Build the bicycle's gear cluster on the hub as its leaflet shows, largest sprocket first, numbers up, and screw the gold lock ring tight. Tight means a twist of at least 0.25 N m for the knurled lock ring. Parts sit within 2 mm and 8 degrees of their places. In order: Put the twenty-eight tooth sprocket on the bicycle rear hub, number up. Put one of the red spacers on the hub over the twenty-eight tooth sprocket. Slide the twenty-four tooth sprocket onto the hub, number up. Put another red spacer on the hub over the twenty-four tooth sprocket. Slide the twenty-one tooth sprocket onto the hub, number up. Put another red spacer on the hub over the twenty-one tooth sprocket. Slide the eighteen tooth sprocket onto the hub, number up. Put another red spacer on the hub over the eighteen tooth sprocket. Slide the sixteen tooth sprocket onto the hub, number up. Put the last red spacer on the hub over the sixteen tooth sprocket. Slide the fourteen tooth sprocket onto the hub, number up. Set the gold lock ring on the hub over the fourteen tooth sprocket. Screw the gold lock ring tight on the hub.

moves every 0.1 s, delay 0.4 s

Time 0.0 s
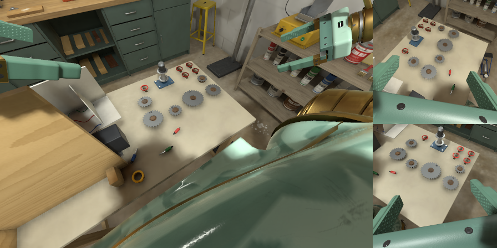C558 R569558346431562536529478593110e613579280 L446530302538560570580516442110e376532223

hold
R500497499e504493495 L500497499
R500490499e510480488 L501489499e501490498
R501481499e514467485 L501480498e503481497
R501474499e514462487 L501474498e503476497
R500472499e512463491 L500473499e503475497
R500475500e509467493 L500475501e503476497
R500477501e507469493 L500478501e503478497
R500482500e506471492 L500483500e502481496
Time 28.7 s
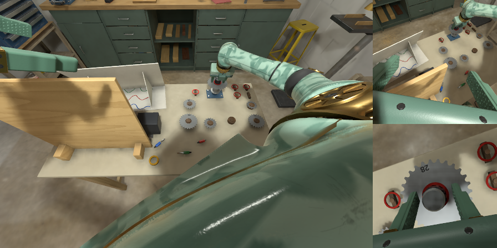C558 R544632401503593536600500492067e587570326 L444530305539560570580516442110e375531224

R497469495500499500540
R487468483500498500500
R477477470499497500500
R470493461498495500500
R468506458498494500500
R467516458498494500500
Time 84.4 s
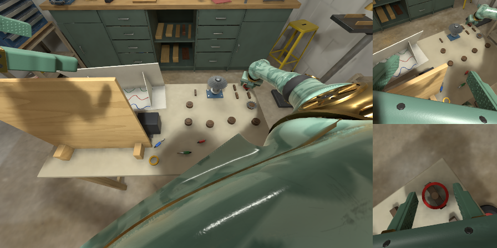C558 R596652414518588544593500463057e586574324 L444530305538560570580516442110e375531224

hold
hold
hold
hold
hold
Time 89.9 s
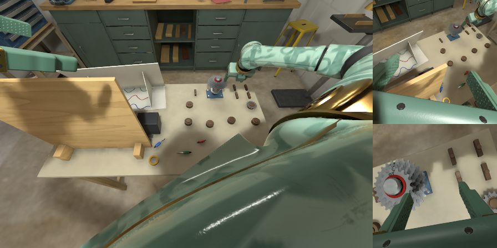C558 R561623392503590544600500494074e607547317 L444530305539560570580516442110e375531224

R535524482496499500500
R528519486
R519512491499500500500
R510506495
hold
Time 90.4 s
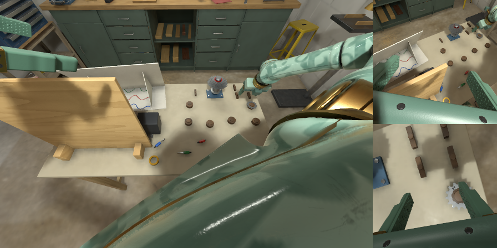C558 R585639380502594535600500495074e609535316 L444530305539560570580516442110e375531224

hold
R500501499
R500509499
R501518499
R501519499500501500500
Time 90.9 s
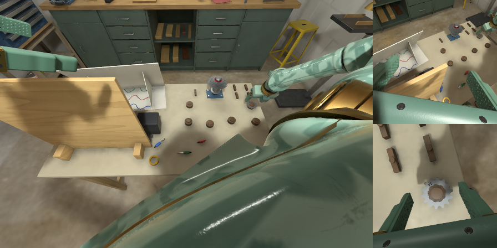C558 R594645376502594533600500495074e609535316 L444530305538560570580516442110e375531224

R500514499
R500507500
hold
hold
R500499499500500500474
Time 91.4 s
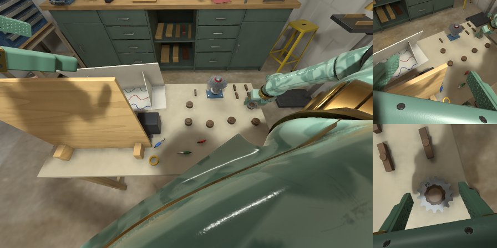C558 R594651375502594533600500494074e609542315 L444530305538560570580516442110e375531224

hold
hold
hold
hold
hold
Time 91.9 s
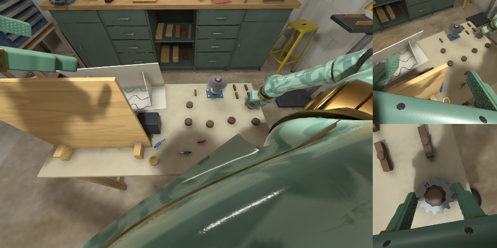C558 R594652375502594533600500494060e609544315 L444530305538560570580516442110e375531224

R498491501
R494481503
R485474508500502500500
R477471512500505500500
R470470515500508500500
R466471517500509500500
R464471518500509500500
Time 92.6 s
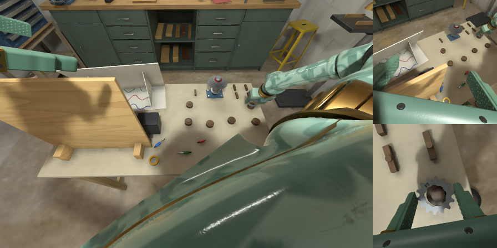C558 R593647376502594533600500494059e609540315 L444530305538560570580516442110e375531224

R464471519500510501500
R464472519500510500500
R464473519500509500500
R462476520500510500500
R461481520500509500500
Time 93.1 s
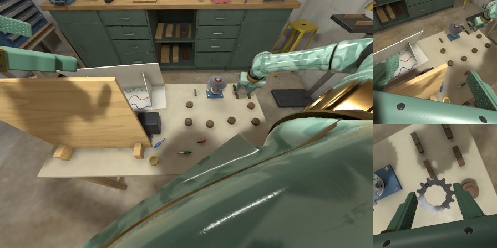C558 R576632385507594532598500479059e608542316 L444530305538560570580516442110e375531224

R462491519501507499500
R464498518501504499500
R471504514
R480506510
R491505504
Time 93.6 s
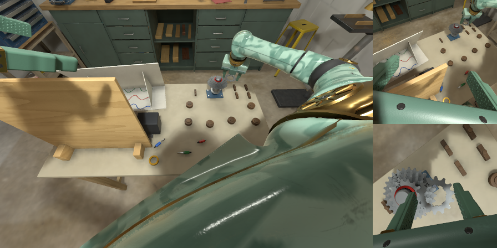C558 R556620396512595530593500463059e597561322 L444530305538560570580516442110e375531224

R498501501
hold
hold
hold
hold
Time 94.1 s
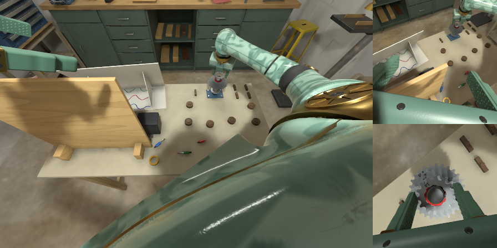C558 R544621401513594530592500461059e583569328 L444530305538560570580516442110e375531224

R500501499
R499503499
R498505498500501500500
R499505498
R500504499
R500504500
R500504500
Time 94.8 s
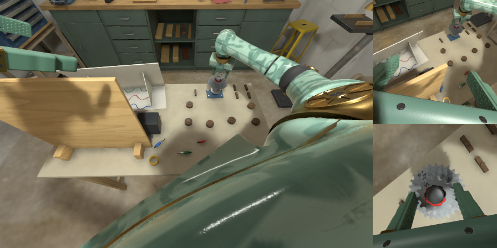C558 R544622401513594531592500461059e583569328 L444530305538560570580516442110e375531224

R500504500
R500504500
R500504499
R501504499
hold
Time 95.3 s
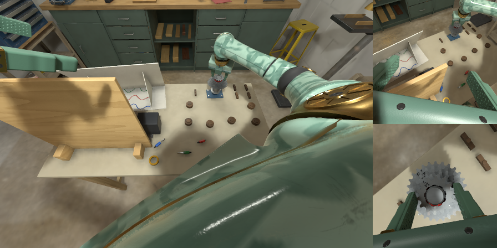C558 R544625401513594530592500460059e582570328 L444530305538560570580516442110e375531224

hold
R500500500500500500512
hold
hold
R498490495
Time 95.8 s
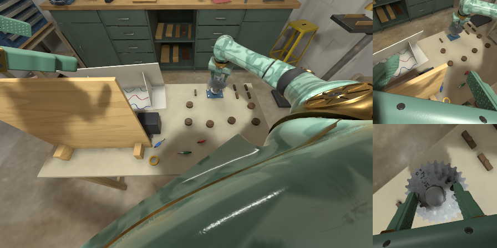C558 R544627401513594530592500460059e582571328 L444530305539560570580516442110e375531224

R494477488
R487476475
R478485461
R475494456500495500500
R475499459500488500500
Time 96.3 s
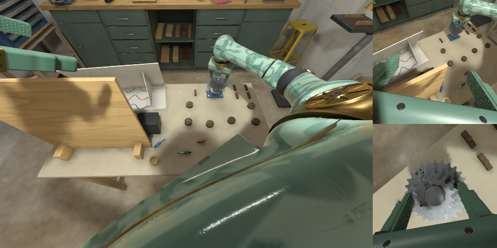C558 R544626400513594530592500460071e583571328 L444530305538560570580515442110e375531224

R476502460500483500500
R477502462500481501500
R476502461500480501500
R476503461501480501500
R476504461501480501500
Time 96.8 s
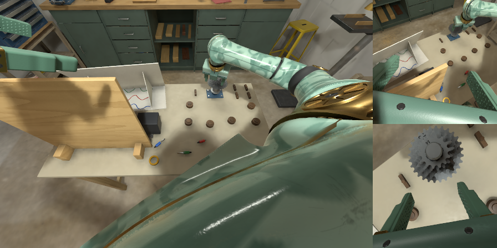C558 R533619383511594533595500468071e589568326 L444530305539560570580515442110e375531224

R477504462501480501500
R477506462501480501500
R477507463500480501500
R477508462500480500500e494516493
R477508463501481500500
